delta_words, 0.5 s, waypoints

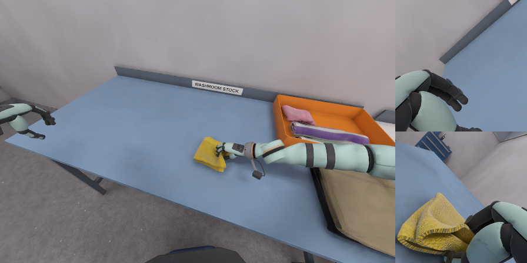R 107 474 311, -37 91 19, -81 -42 42, 11, tips 13 26 105, 18 49 106, 3 50 105. L -438 282 270, -1 98 18, 8 18 -98, 36, tips 13 -15 105, 17 -63 105, 3 -63 105. Base. Head -6 34. Camera 1295, 2 72 69, 100 -2 0

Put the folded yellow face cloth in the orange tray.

R left 4 up 19 away 3 tipaway 0 close 11t500502500i500497499m500498499 L right 0 open 1t500500501i500500500m500500500 B500500500
